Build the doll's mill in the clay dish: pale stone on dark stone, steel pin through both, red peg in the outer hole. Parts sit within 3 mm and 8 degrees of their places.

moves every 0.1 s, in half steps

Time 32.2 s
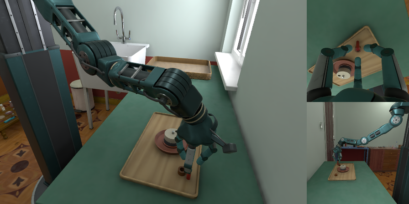C528 R532593337500600500401500489034t500475652i522513652m478513652e464531377

hold
hold
R502510501t500505500i496498500m504498500
R502520501
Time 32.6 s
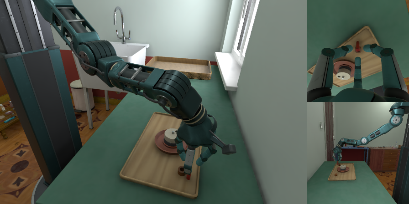C528 R532594337500600500401500489033t500476652i522513652m479512652e464531377

R502524501t500505500
R499524502t500505500i496498500m504498500
R499514502t500505500i496498500m504498500
Rt500505500i496498500m504498500
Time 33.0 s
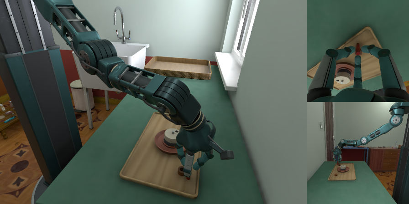C528 R532599337500600500401500489019t500484652i516510652m484509652e465531377

Rt500505500i496498500m504498500
R500500500t500505500i496498500m504498500
Rt500505500i496498500m504498500
Rt500505500i496498500m504498500
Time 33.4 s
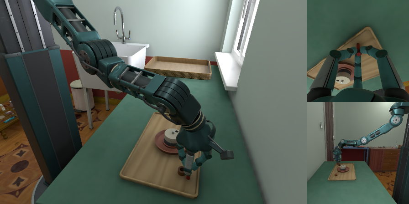C528 R532599337500600500401500489010t500489653i513507653m488507653e465531377

Rt500503500i496497500m504498500
Rt500505497i493496496m506496496
Rt500510493i486492491m513492491
Rt500515491i481489487m519489487
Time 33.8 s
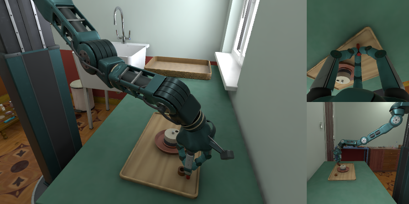C528 R532599337500600500401500489006t500491652i511506652m489506652e465531377

Rt500514492m518490488
hold
R500498500
R500488500
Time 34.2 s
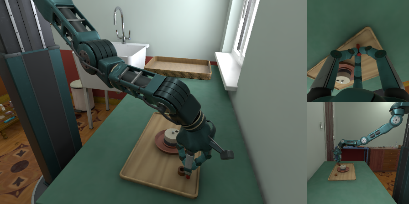C528 R532598337500600500401500489006t500492651i511506652m489506652e465531377

R500474500
R500456507
R498440519
R496438545
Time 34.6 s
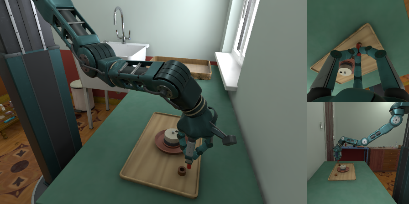C528 R532588340501600500401501489006t500492651i511506652m489506652e463534379

R492446570499498502500
R492468590
R492488600
R492498602502500501500
